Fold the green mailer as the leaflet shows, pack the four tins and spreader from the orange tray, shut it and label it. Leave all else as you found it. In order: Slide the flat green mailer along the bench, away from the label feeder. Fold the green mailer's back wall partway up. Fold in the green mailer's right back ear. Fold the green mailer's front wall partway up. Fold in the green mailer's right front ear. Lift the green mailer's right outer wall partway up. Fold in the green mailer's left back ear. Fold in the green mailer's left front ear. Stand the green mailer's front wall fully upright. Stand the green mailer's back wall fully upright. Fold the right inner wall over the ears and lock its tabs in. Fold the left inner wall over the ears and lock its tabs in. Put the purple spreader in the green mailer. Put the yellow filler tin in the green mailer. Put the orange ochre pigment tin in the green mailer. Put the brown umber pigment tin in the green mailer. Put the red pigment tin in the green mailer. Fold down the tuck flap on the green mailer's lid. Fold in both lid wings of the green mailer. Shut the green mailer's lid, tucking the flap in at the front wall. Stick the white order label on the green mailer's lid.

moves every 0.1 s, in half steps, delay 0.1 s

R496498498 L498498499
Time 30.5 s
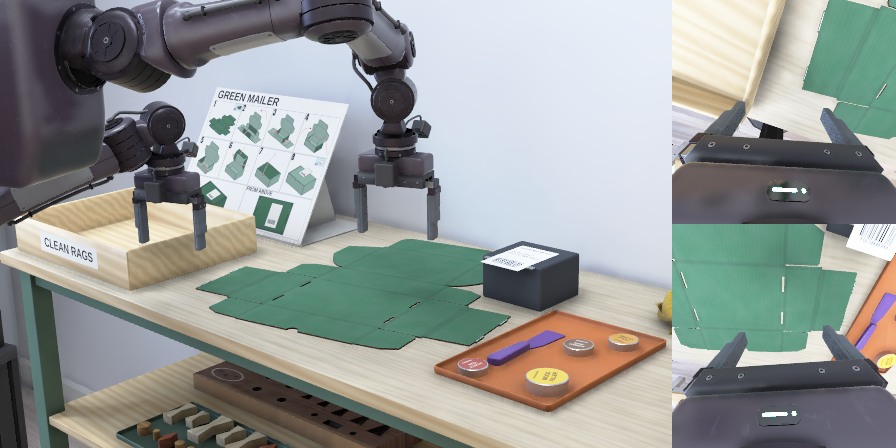C516 R519624673500600500589500455110e497527608 L421638718500600500589500455110e341616689

R496494498 L496494498
R496482498e501482503 L496484498e504484502
R496466498e501466503 L498468499e502466501
R496452498e501456503 L498456499e504456500
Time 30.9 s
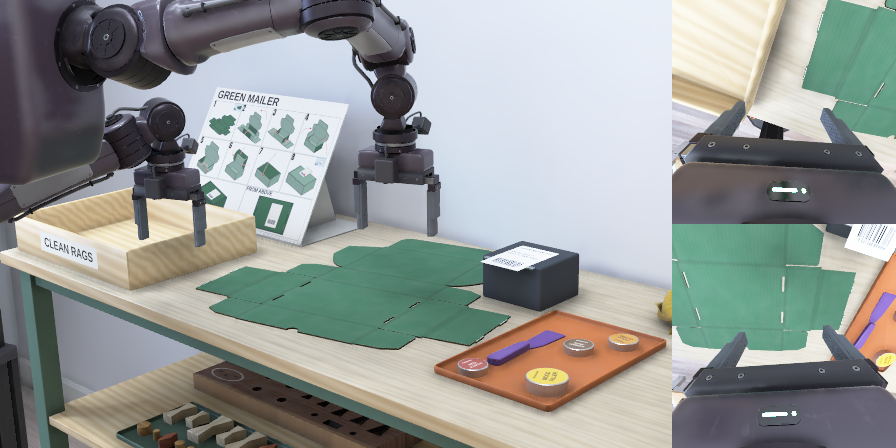C516 R519621673500600500589500455110e497525608 L421636718500600500589500455110e342614690

R496446496e499454502 L496448500e508456502
R497448496e499454502 L496448500e507458504
R497456496e500456504 L498456499e505458503
R496458498e500456504 L498460499e504458502
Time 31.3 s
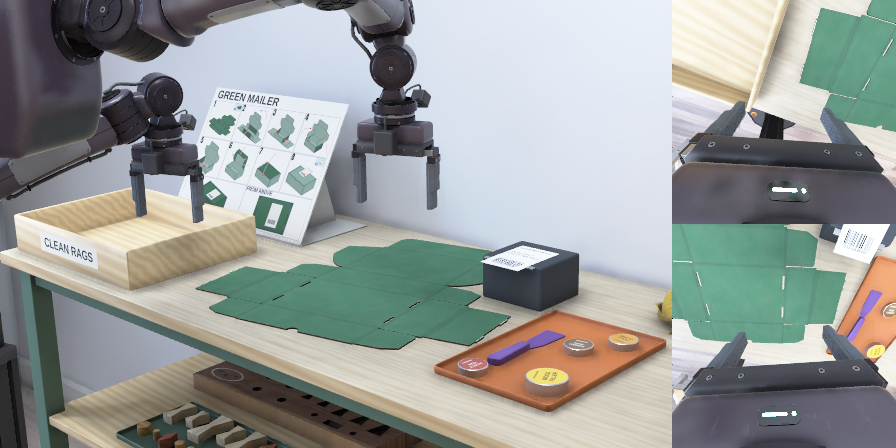C516 R519610673500600500589500455110e496516607 L421625718500600500589500455110e342605690

R496460498e502458505 L498462499e502458501
R496458498e500456504 L496460498e502458501
R497458496e500456504 L496458498e504458500
R496460498e500458504 L496462498e503458499
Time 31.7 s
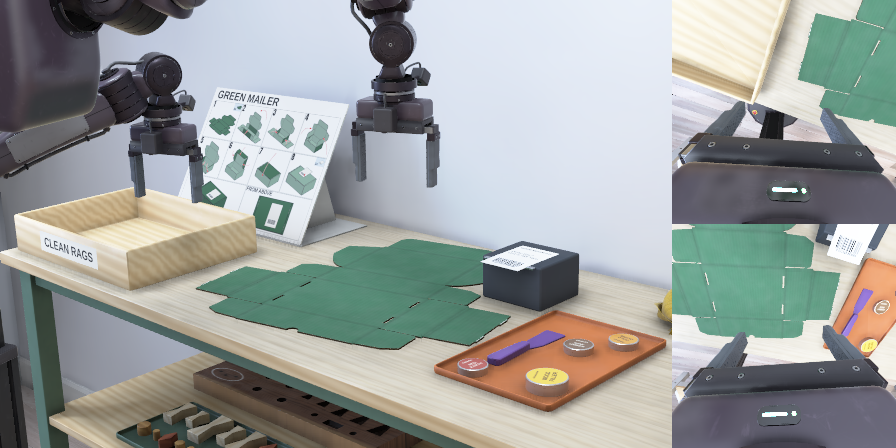C516 R519601673500600500589500455110e496507607 L421616718500600500589500455110e342596690

R496472498e503460508 L498472499e501460498
R496486498e502476505
hold
hold
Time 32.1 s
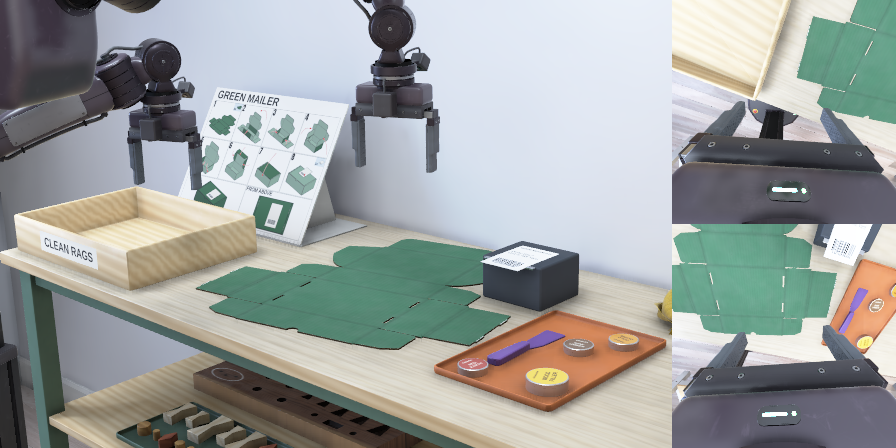C516 R519597673500600500589500455110e497499608 L422612718500600500589500455110e341588689

hold
L496496498
hold
L492502507503500499500
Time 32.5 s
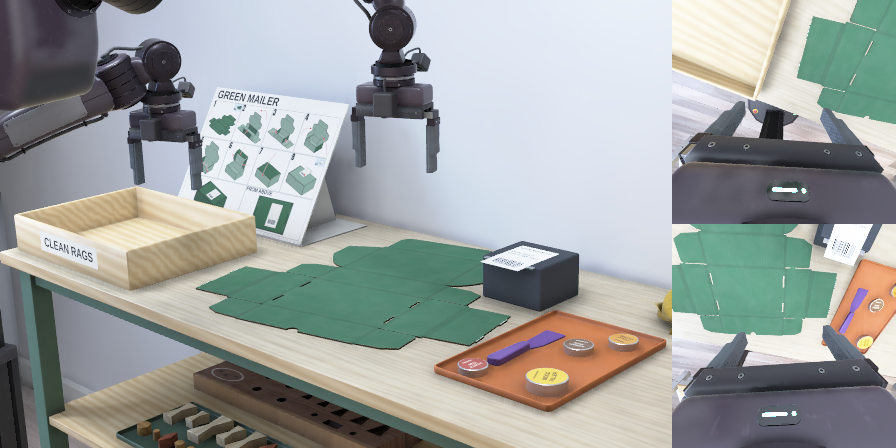C516 R519597673500600500589500455110e497500608 L422611718500600500589500455110e341589689

L485510526506498496500
L473520554512494495500e477504502
L460528580517492493500e464506500
L443532599523492489500e449506503
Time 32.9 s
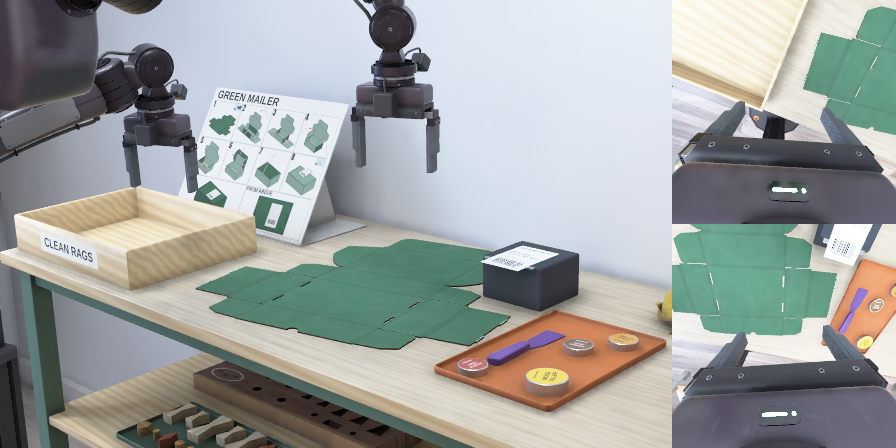C516 R519597673500600500589500455110e497500608 L418615727502600507590501457110e338589690

L426532611529492488500e436504503
L414528613529494488500e427500503
L407520605527498487500e423496506
R497498496 L404510593526502488500e423492506
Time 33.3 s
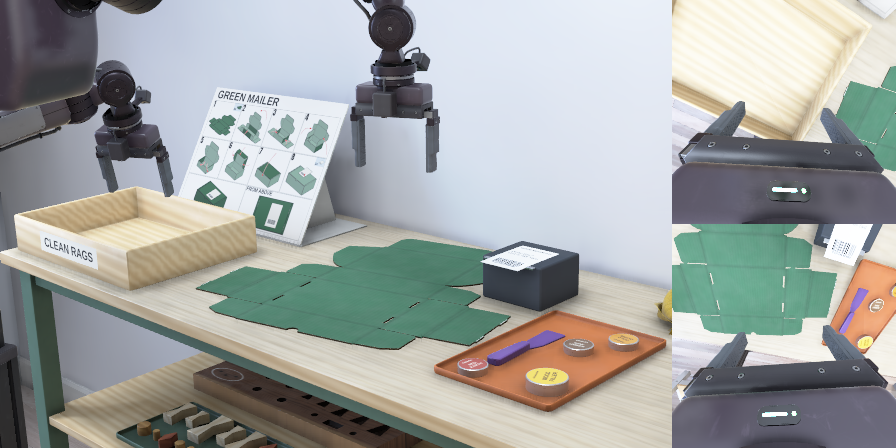C516 R519597673500600500589500455110e497500608 L401622751510596527593501462110e324590690

L407502574522506491500e428488506
L414496555517508493500e434486507
L425494538512508495500e445484506
L441494524506508496500e460486504
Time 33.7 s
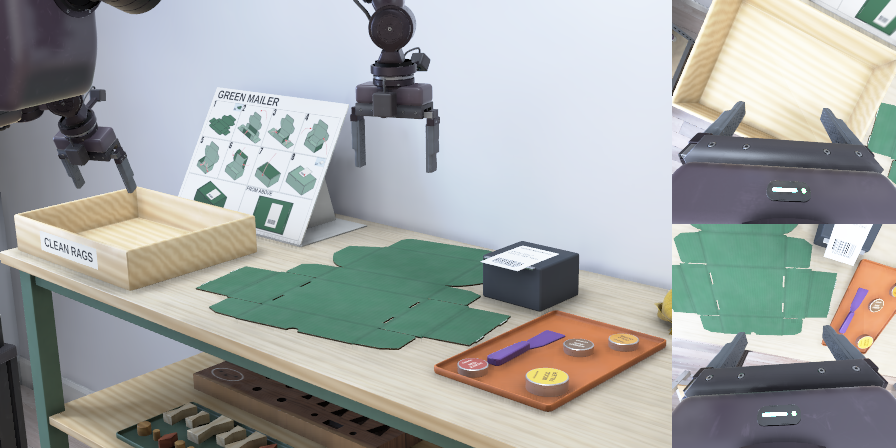C516 R519597673500600500589500455110e497500608 L382622766519590540591500458110e307588690

L462496512504506497500e476492504
L482496504e491498504
L493498501e501500503
Le504500502
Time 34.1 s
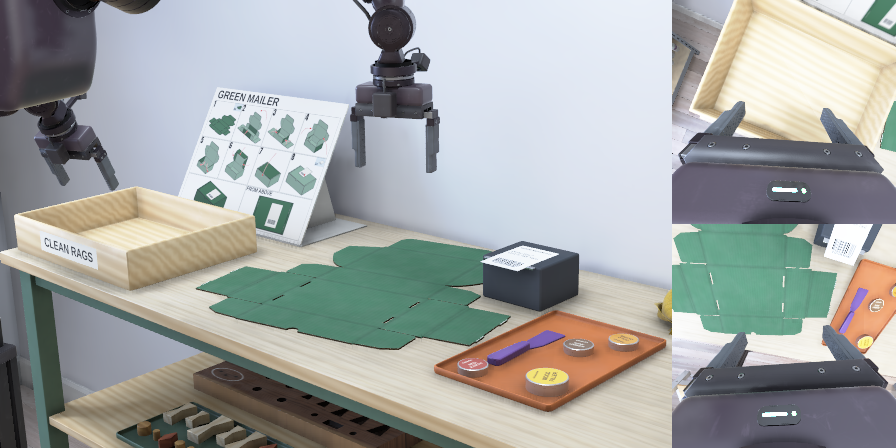C516 R519597673500600500589500455110e497500608 L375621769521588542589500455110e301585690

hold
hold
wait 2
L495498497
hold
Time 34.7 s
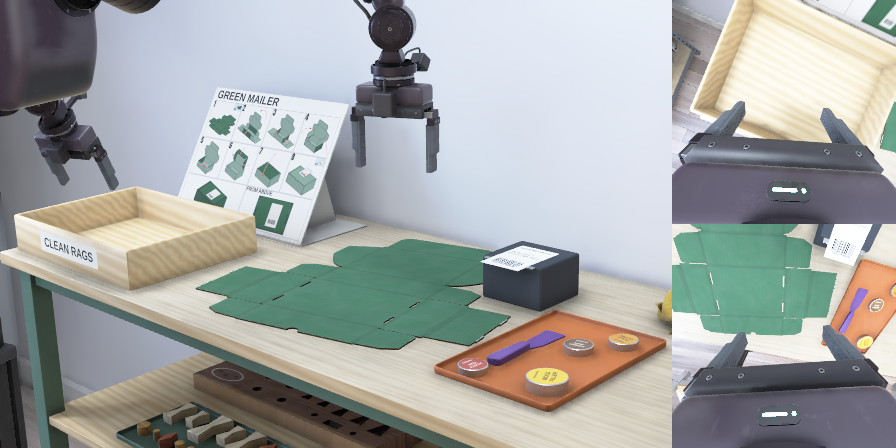C516 R519597673500600500589500455110e497500608 L375621769521588542589500455110e301585690

hold
hold
R469512522517500511484
R442526549533502519469e497560462
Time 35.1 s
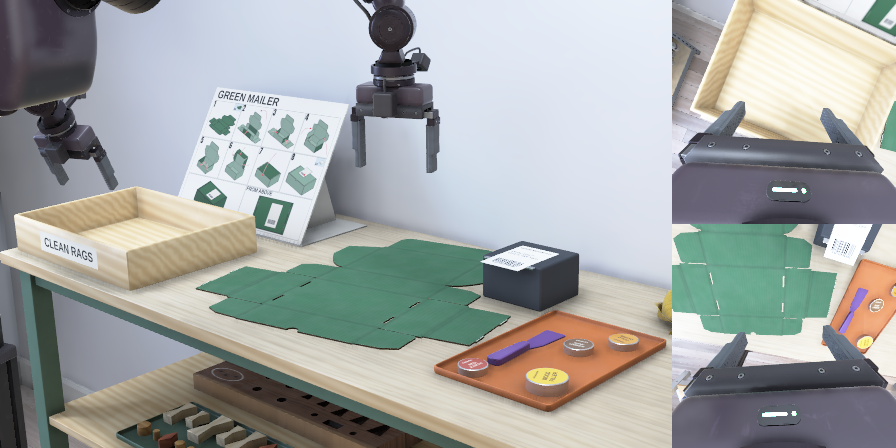C516 R518597674499600502589502455110e497500608 L375621769521588542589500455110e301585690

R432530560537504521500e495550470
R432528560534504517460e496524482
R432528560529504513467e498518495
R431528562527504509465e501534494
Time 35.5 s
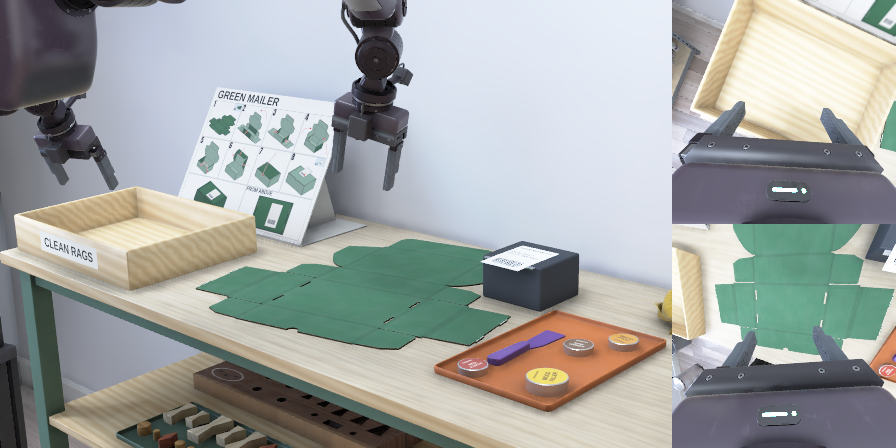C516 R504604687485595528586526456075e496509601 L375621769521588542589500455110e301585690

R429530561522506500500
R434528561519506494479
R434530556512506486500
R435528559506506479483
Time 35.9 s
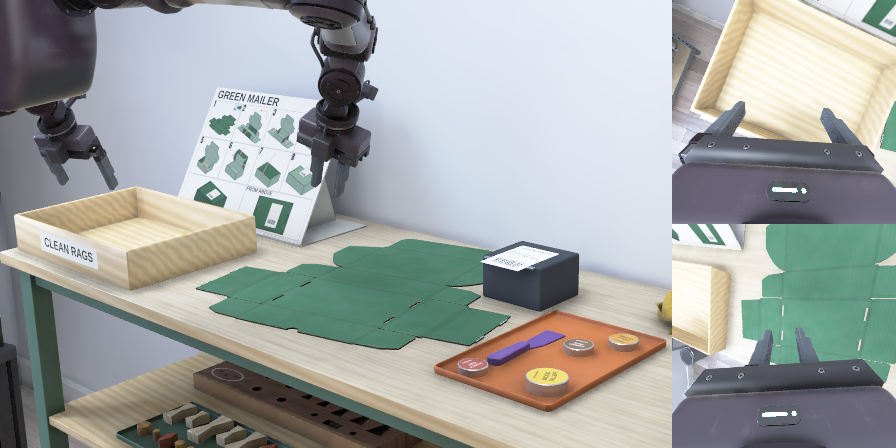C516 R490611701487590542585532457032e495521601 L375621769521588542589500455110e301586690

R432528560503504472500
R433530562501504467482
R433530562496502462500
R438524556495502462500
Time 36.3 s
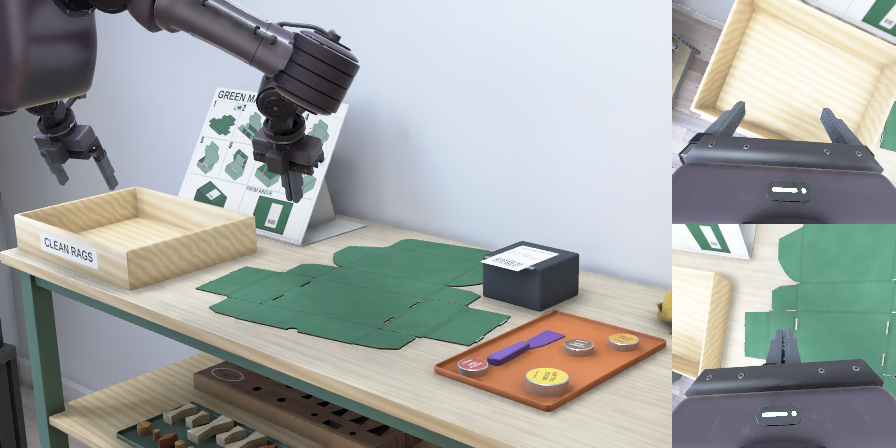C516 R475618715508589544588514455000e490549609 L375621769521588542589500455110e301586690

R461512534496502476500
hold
R500500496501500498500
R501500494
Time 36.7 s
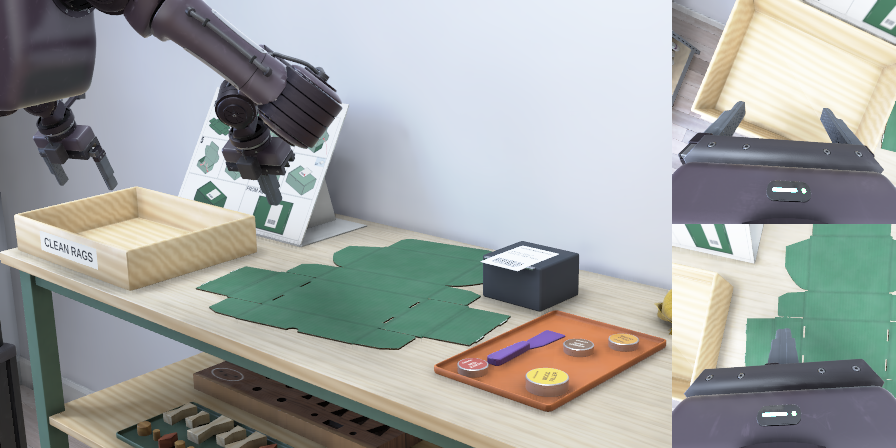C516 R468621722522588542589500454000e485562621 L375621769521588542589500455110e301586690

hold
hold
hold
hold
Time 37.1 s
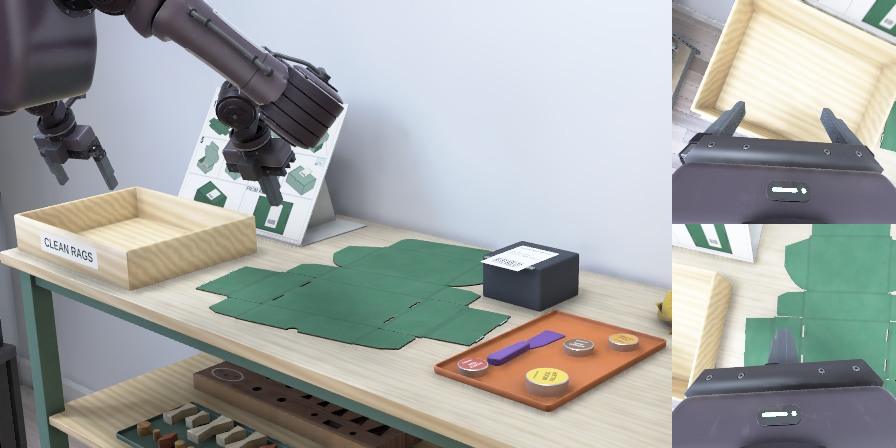C516 R468621721521588542589500455000e485562621 L375621769521588542589500455110e301586690

R498496499
hold
hold
hold
B500499499
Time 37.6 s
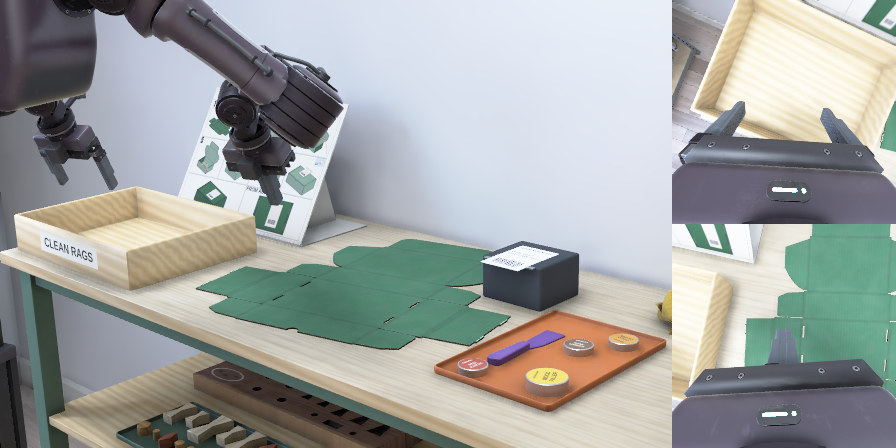C516 R468621721521588542589500455000e485562621 L375621769521588542589500455110e301586690

B497494495
B493484487
B487472477
R506500487 B482461469
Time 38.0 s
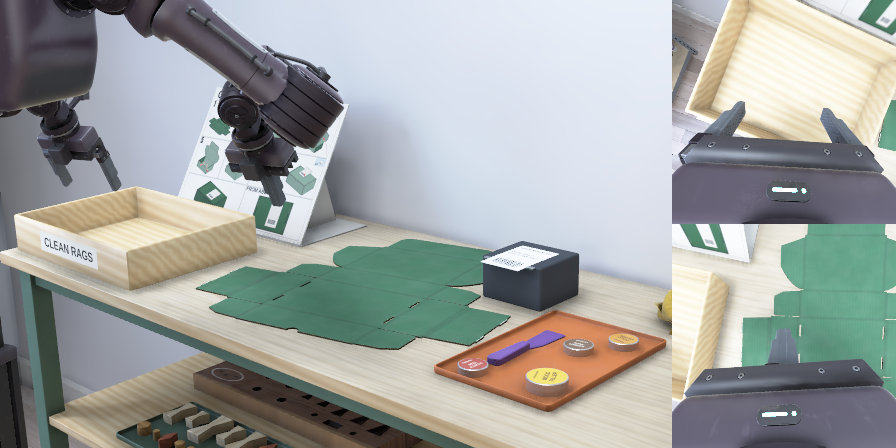C516 R471621718523588541588499453000e486562616 L378622767522589541588499453110e304586688

B478453463
B476448458
B474447456
B474447456
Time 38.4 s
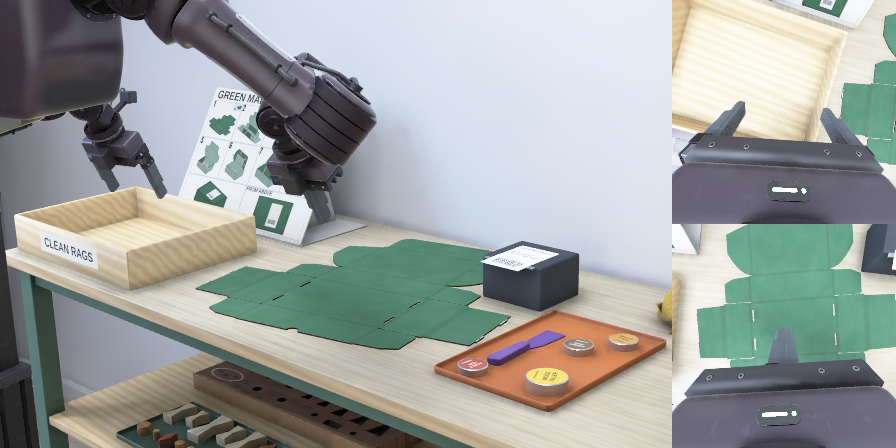C516 R493621687527588539582500443000e496562585 L407621746526588539583500444110e323586678

B476450459
B479455463
L495500503 B482463469
B487472476
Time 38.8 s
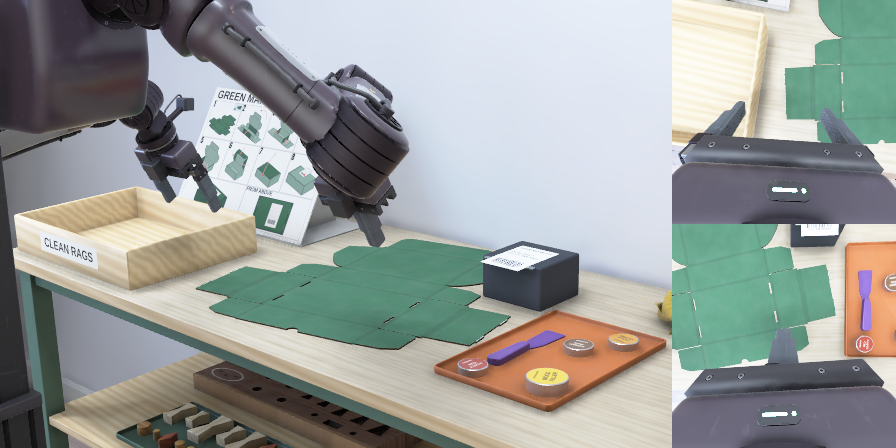C516 R512621651531588535575500433000e503562550 L434621721531588535575500434110e343586663

B492483485
hold
hold
hold
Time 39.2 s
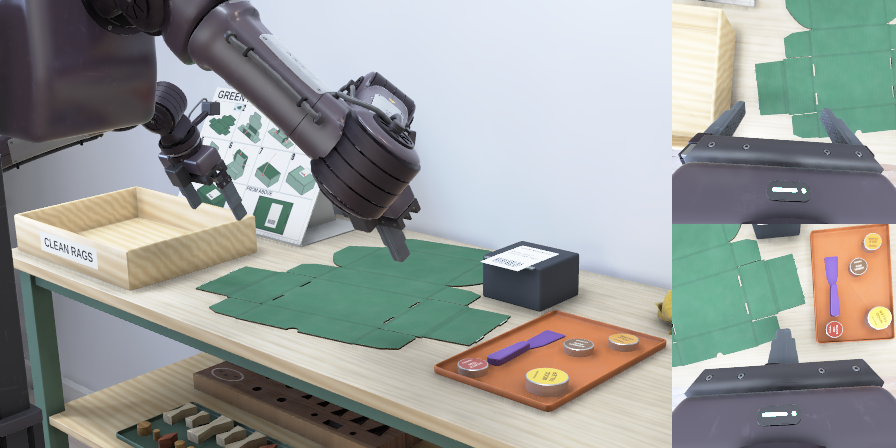C516 R519621636533588534571500430000e504563536 L444621710533588534571500430110e350586657

hold
hold
hold
hold
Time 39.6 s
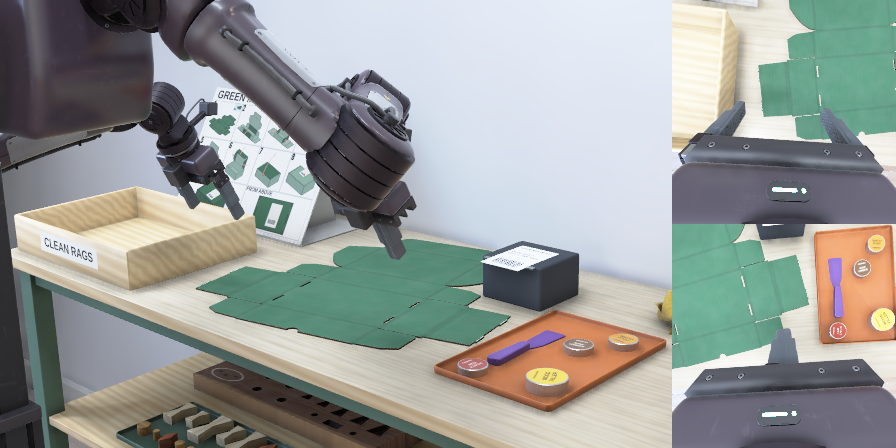C516 R518621638533588533571500430000e504562536 L443621712533588533572500430110e349586658

hold
hold
hold
E503500
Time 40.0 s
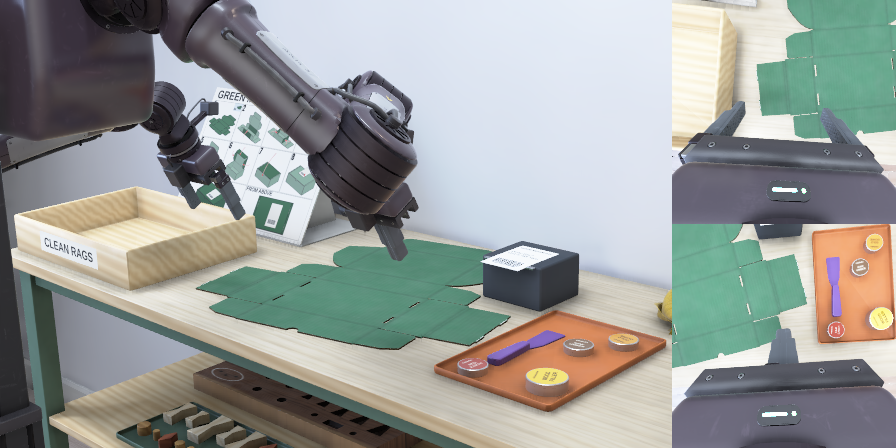C516 R518621637533588534571500430000e504562536 L444621711533588533572500430110e349586657

E521497
E552492
E584487
E606484
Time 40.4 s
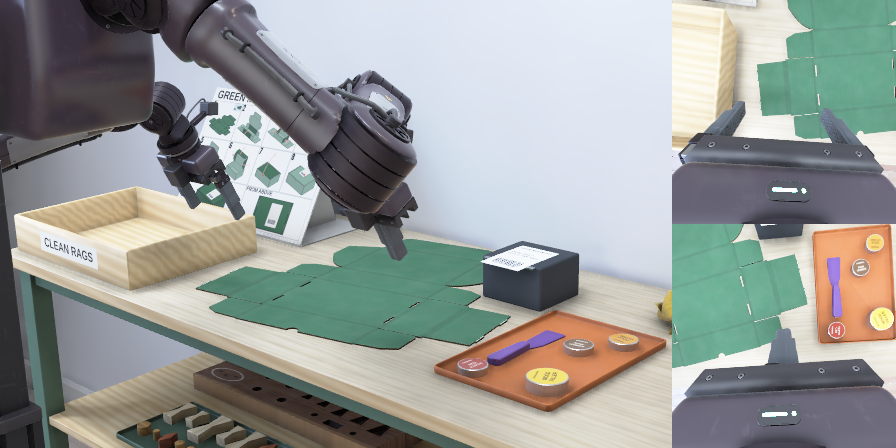C516 R518621637533588534571500430000e504562536 L444621711533588533572500430110e349586657

E609484
E592487
E560492
hold
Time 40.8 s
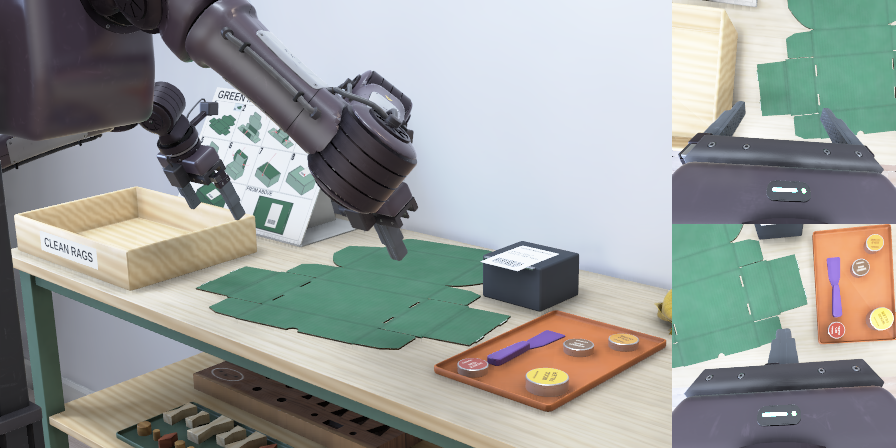C516 R518621637533588534571500430000e504562536 L444621711533588533572500430110e349586657

hold
hold
hold
hold
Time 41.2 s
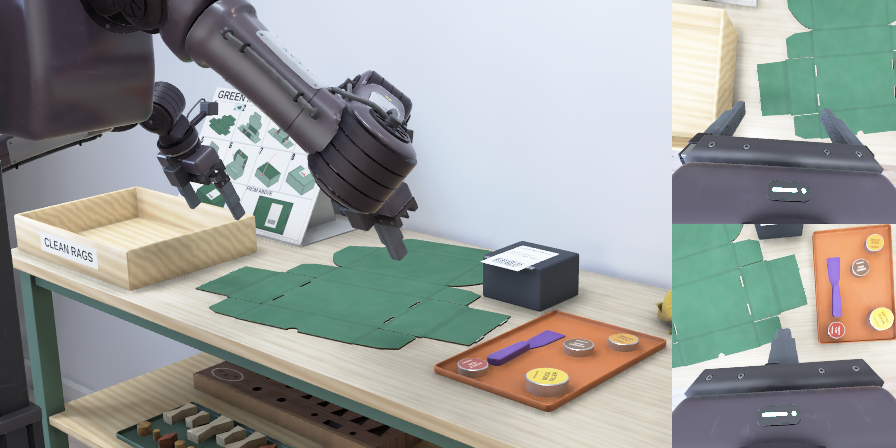C516 R518621637533588534571500430000e504562536 L444621711533588533572500430110e349586657

hold
R522516529503496497500 L518518527499496501473
R547536560506492494500 L540538556499490501460
R557542573507492493500 L550548568499488501460
R559542574509492494500 L550548568499488501460
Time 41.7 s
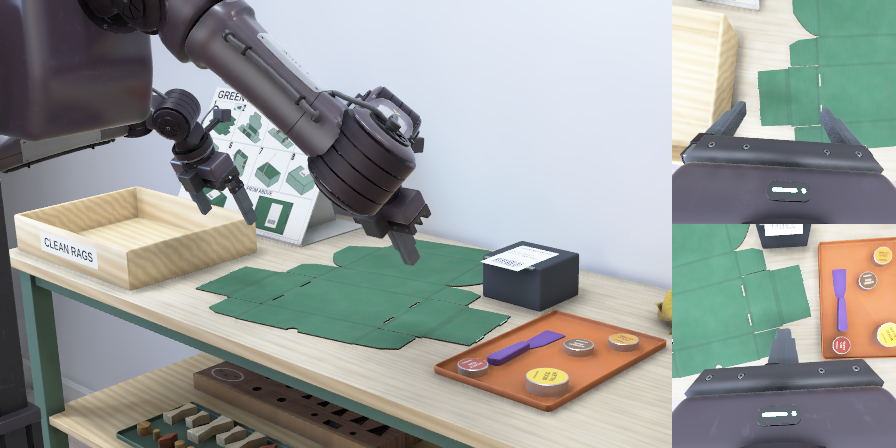C516 R525626645534586537574500432000e504564540 L449627718530589534575500434100e353585664

R556540571509490494500 L546544564497488500460
R553538569509490492500 L543542561497490500460
R553538569509492492500e508506565 L545544560499490501460
R556538569507492493500 L543548559499490501460
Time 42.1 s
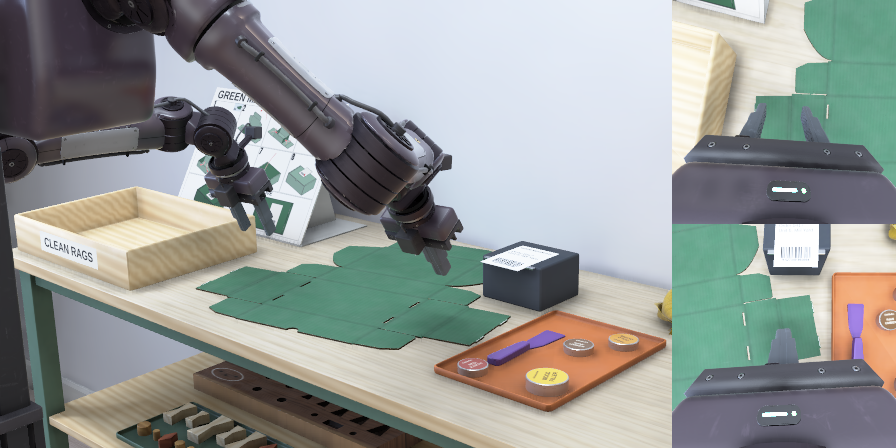C516 R537636661535583544578500437000e505567551 L460638734526590534580500440043e364583675

R559538571509490494500 L533564546500492500464
R553542571509490494500 L521574527
R547550566506494494500 L507548510
R539552554504496496500 L500514500
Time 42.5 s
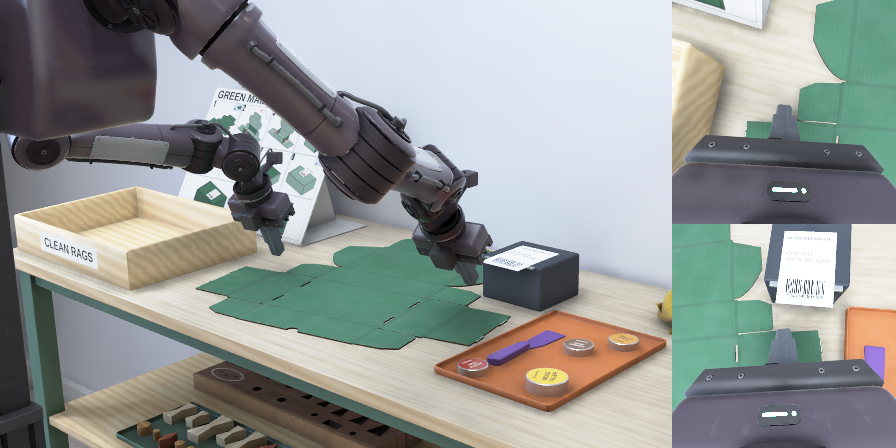C516 R550646677535579551582500443000e505568567 L467652743523591535583500444000e376579681

R521532530
hold
R497498497501500499500
hold
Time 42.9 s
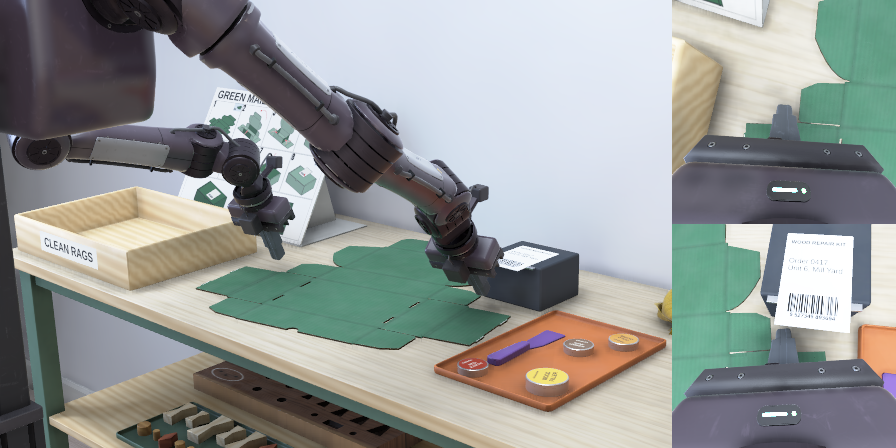C516 R554652683535578552583500444000e502568581 L467652743524590535583500444000e377579681

hold
hold
hold
L500498497
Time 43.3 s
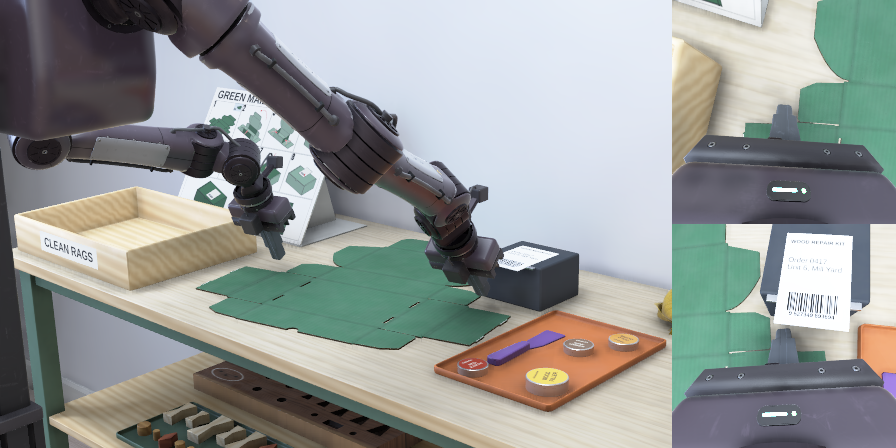C516 R554652683536577552583500444000e502568580 L467652743524590535583500444000e377579681

R497496497 L501498496
hold
R499498496
hold
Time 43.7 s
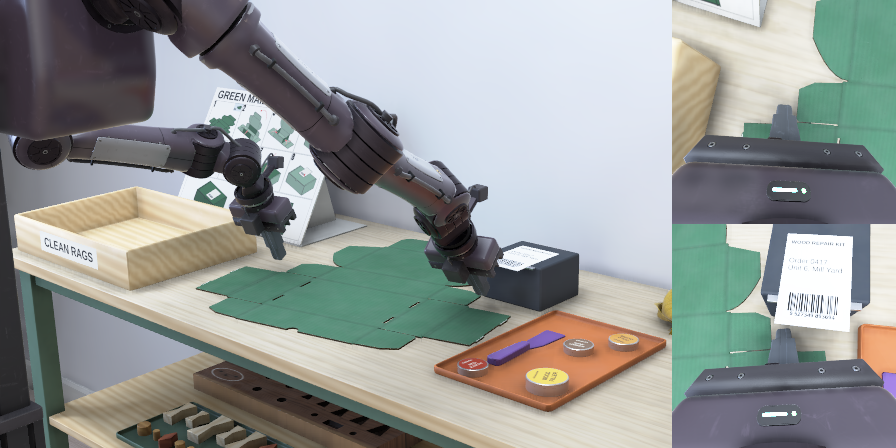C516 R554652683536577552583500444000e502568580 L467652742524590535583500444000e377579681

hold
R496512496 L497512497
R496524493 L496526496
R494522494 L496522496
R497512497 L497510497
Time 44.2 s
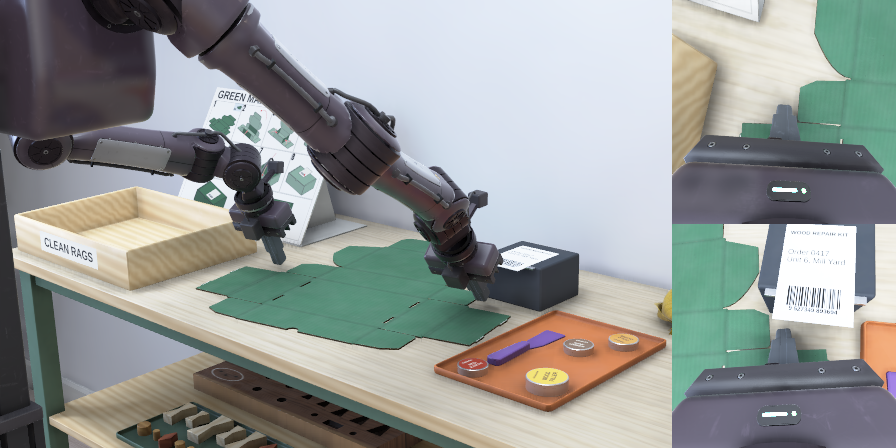C516 R554655683536577552583500444000e501569581 L467656742524590535583500444000e378579681

R499506499 L499508499
R499504499 L499506499
L499506499
L499506499499500501500
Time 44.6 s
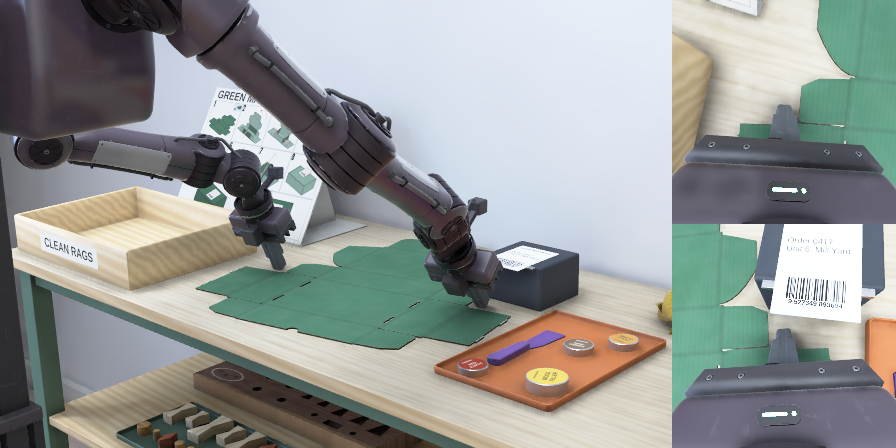C516 R554657682536577553583500444000e500569583 L467657742524590536583500444000e379579681

hold
hold
R492502489 L492504489
R483500477499500501500 L485502479
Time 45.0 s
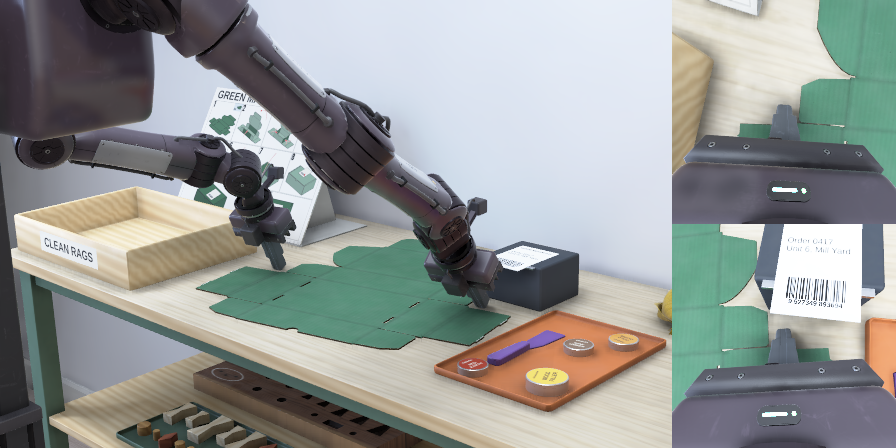C516 R554657682536577553583500444000e500569583 L467657742524590535583500444000e379579681

R469500457493504504500 L474502467497504503500
R455500440489506508500e509504449 L468502459493508504500
R451500433486506511500 L467502454493508504500
R456500437486506511500 L468502459494506506500e477504494
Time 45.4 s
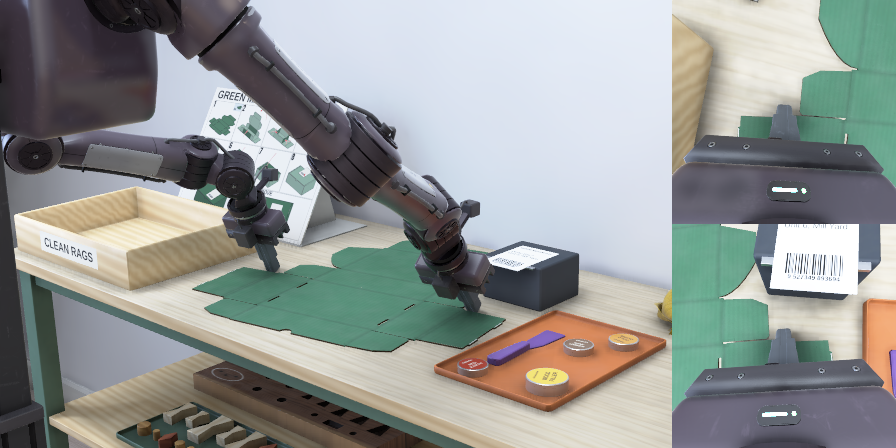C516 R548657676535580549581500442000e502570573 L463657737524591533581500442000e373581679

R457500441487508510500 L472502463494508506500
R458502443487508510500 L474502464493508504500
R458502443487508510500 L472502463493508504500
R457502441487508510500 L472502463494508506500
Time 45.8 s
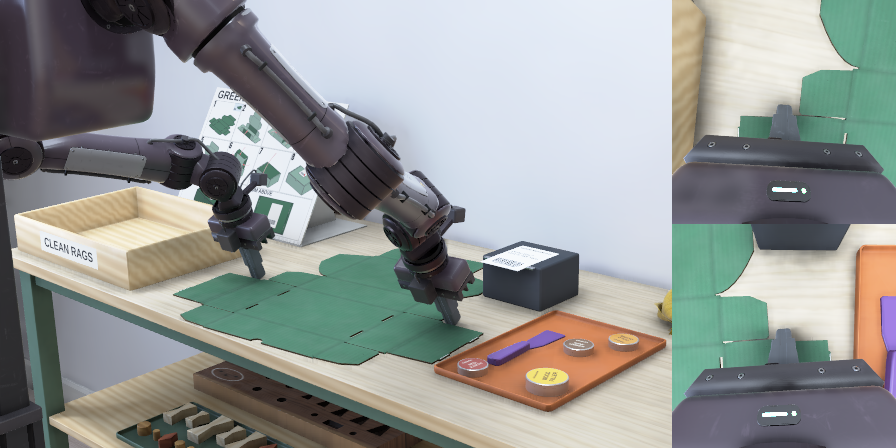C516 R539657662531587539578500437000e502571562 L457657729523593528578500437000e367582676

R454500441487506510500 L472502460494508506500
R454500441487506510500e496500473 L471502459494506506500
R455500440487508513500e496500476 L471502459494506506500
R457500441489508511500 L472502460494508506500
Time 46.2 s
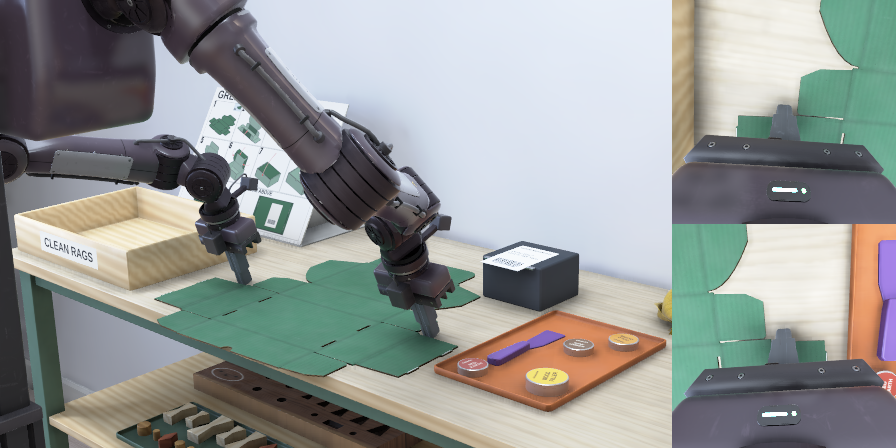C516 R529657650526592528574499433000e500572554 L452658721521595524574500433000e361583673

R458500443489508511500 L475502463494508506500
R457502447489506511500 L476502464494506506500
R469502463493504507500 L479502470494504503500
R483494480499502501500 L485496479499502499500
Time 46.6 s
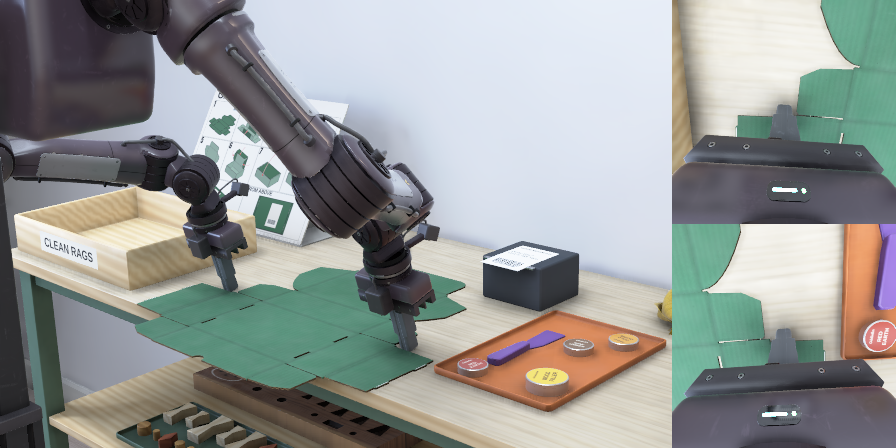C516 R520658637519596519570500429000e498572547 L446658713519596519571500429000e357584670

R501460501509500492500 L496466482504500493500
R518430519520500480540 L506438475510500487526
R527436524530500473540 L508452453512498483500
R527458524536500468540 L504482432509498483500
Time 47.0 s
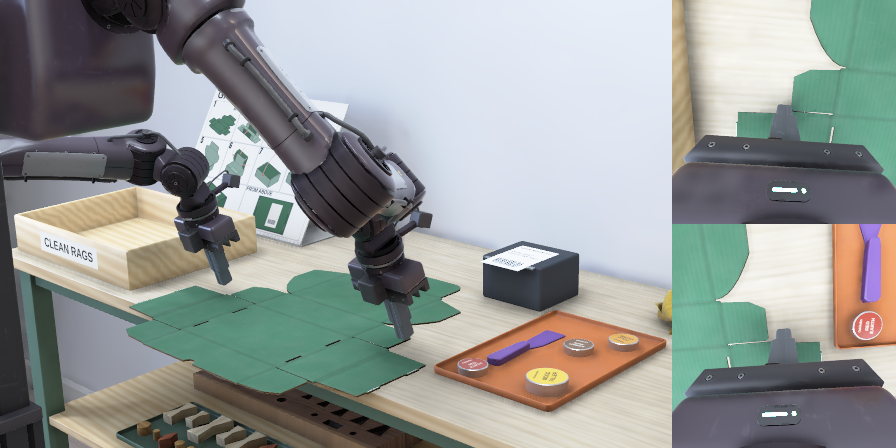C516 R520650637526593525570500428000e499570541 L445651708524595522570499428000e350583667

R527468527543500475540 L501494421509498483540
R526474533554496498540e510470468 L501496409510498479540
R522480537559492521540e506476475 L501498401512500478540
R515486533555490539534e502488487 L500498400512498478538
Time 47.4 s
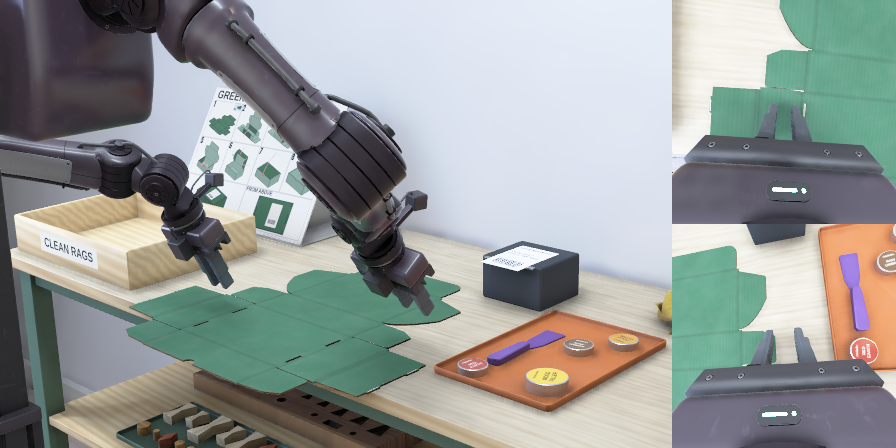C516 R526642643537576553571514431036e501562532 L446648690536589529571494429026e339577670

R510492530550486549524e501498501 L498496398510498476540
R505494526547484554500 L497496397512498478528
R504490524546486556505 L498498398512496480529
R505488523545486554500 L500504400513496485500
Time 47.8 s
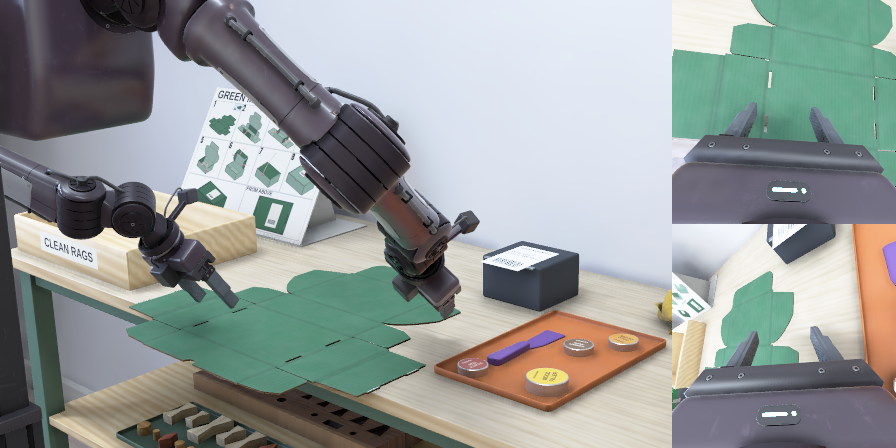C516 R529640650507557582563561452075e502561532 L446648668550579536569488429083e339577671

R505486523546484553505 L508516405517498492503
R507486524546484553500 L524536418521500505500
R505486520538488544500 L529540438518500513500
R504490510520494523500 L517522469510498510500
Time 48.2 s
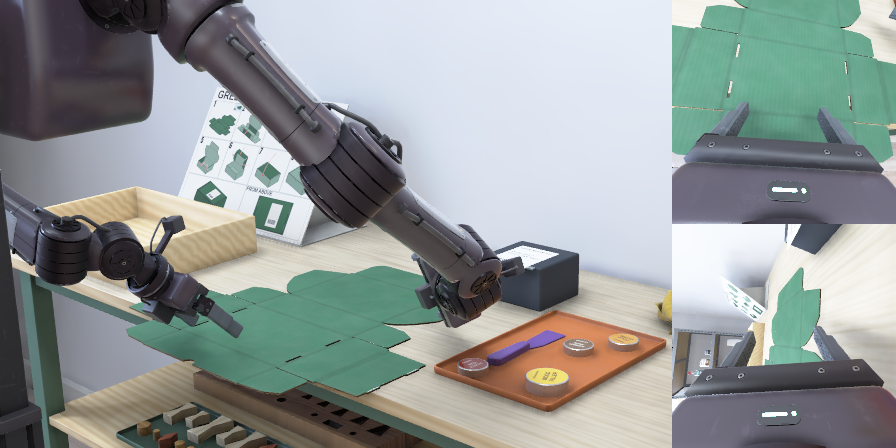C516 R531638655480523595534593484085e501569546 L449652647554571546569494428100e349586654

R499496501506498506500
R493496498 L493500501500500500500
hold
L497502500
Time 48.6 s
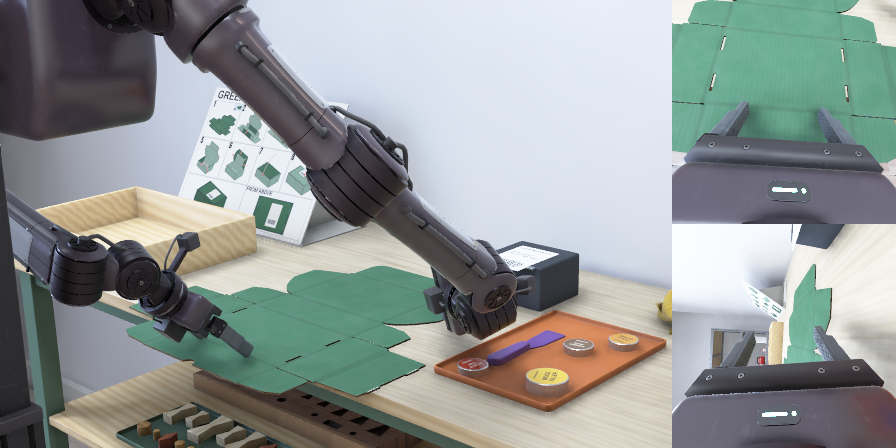C516 R531637657475512596524597494085e502570553 L452655643550571550570500429100e355589647

L499510501
L499518504
L497522506
L496520504
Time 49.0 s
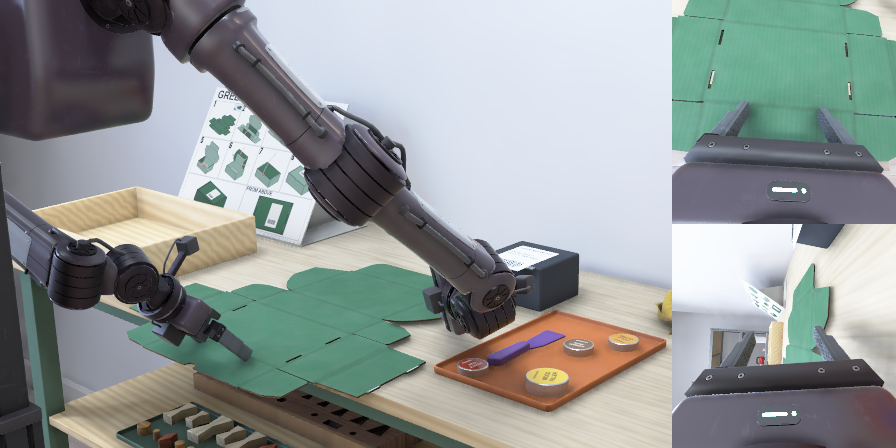C516 R531637656475512596524597494085e502570553 L451657643550571549570500429100e355589647

hold
R493498510
R481498535
R471496559
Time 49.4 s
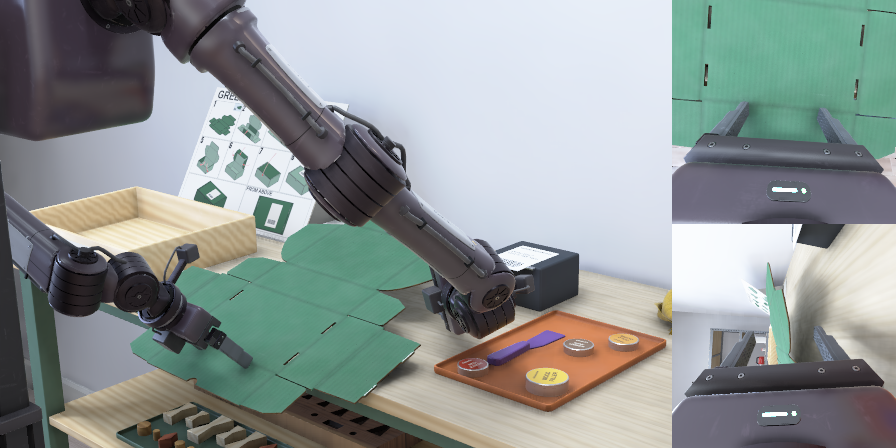C516 R531637657475512596524597494085e502570553 L451659644550571550570500429100e355589647

R469494566
R469496566
R468496565
R475498555500498500475 L499496501
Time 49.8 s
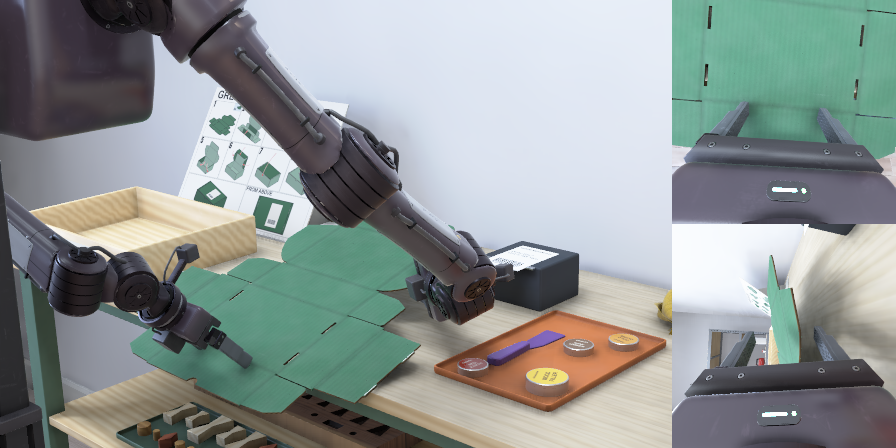C516 R525636671475512596524597494085e500573561 L451660644550571550570500429100e355589647

R490510527 L499488501
R500516506500500500460 L504474507501498499500e504500510
R503518497 L520454520504500496500e510500519
R503510497 L538448536504500493500e514502523
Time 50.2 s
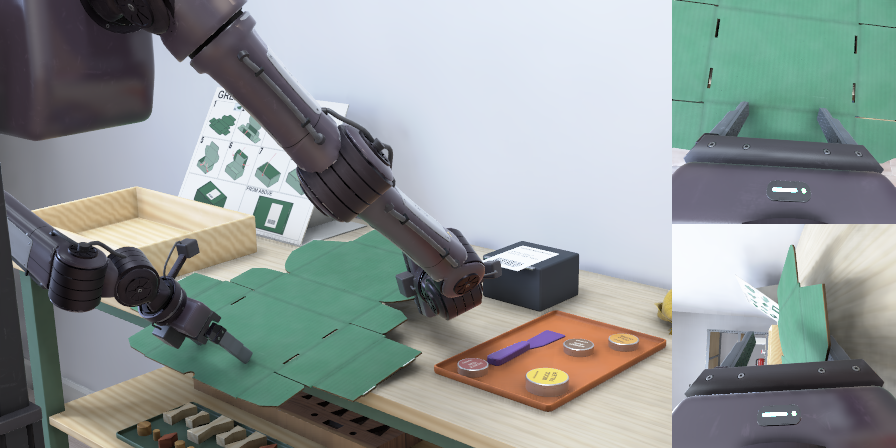C516 R523639678475512596524597494085e499573569 L451657644550571550570500429100e355589648

L553464554504500493500e524502524
R497500500 L560488562507500493500e534502523
L556514557506500494500e537502517
L540528544503500497500e530502510
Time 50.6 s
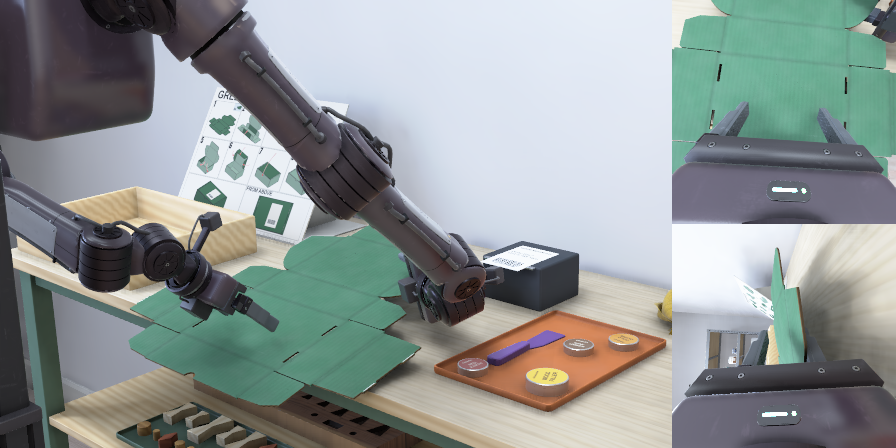C516 R523640678475512596524597494045e499573571 L463649655554566553570500429100e360589653

L518524521e517502503
L503518503e508500500
L497516500
L496518499
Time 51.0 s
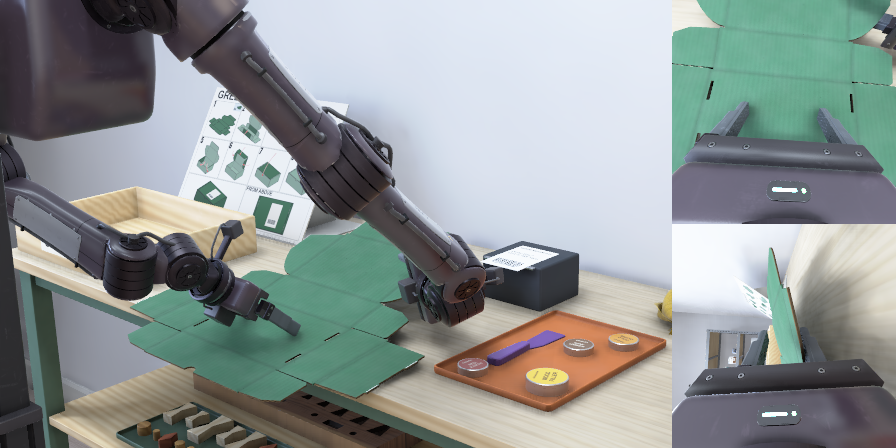C516 R523640678475512596524597494045e498573571 L469654661554564554570500429100e364589654

L496522499
L494524500
hold
hold
